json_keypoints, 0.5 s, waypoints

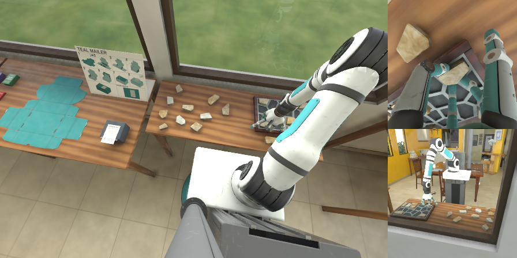R 469 -185 37, 0 0 -100, 100 5 0, 34, tips 0 -24 146, 94 -30 144, 14 20 146, -15 21 146, -89 -29 145. Base. Camera 0 196 894, 38 7 -92, 17 -98 0
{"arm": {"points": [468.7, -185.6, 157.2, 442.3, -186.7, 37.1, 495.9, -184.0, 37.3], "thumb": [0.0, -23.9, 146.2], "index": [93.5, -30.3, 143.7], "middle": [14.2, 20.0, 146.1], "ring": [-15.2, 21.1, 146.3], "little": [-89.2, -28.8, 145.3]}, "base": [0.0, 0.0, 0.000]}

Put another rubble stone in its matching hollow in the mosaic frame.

{"arm": {"points": [469.2, -184.0, 172.0, 440.9, -185.3, 51.9, 498.1, -182.0, 52.1], "thumb": [0.0, -26.0, 145.7], "index": [93.3, -30.2, 143.8], "middle": [15.6, 21.4, 146.3], "ring": [-16.6, 22.5, 146.4], "little": [-89.1, -28.7, 145.4]}}
